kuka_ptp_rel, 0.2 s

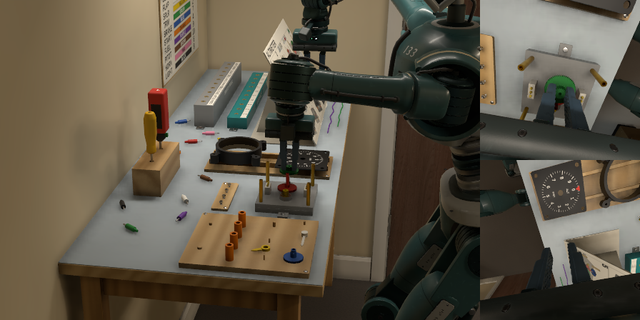R joints 136 58 -122 124 -66 85 -32, 351 -239 215, -1 -1 -100, 100 1 -1, 24. L joints 99 18 -107 107 94 -74 -4, 381 22 72, 0 1 -100, -100 2 0, 14. Torso joints 408. Base. Camera 181 1768 809, 17 -91 -38, -98 -18 -1

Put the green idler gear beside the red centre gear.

R: PTP_REL {A1 0.02, A2 0.13, A3 -0.03, A4 0.04, A5 -0.04, A6 0.02, A7 -0.07}
L: PTP_REL {A1 -0.22, A2 -0.19, A3 -0.13, A4 -0.02, A5 -0.27, A6 0.13, A7 0.23}
L: GRIP(6.7)
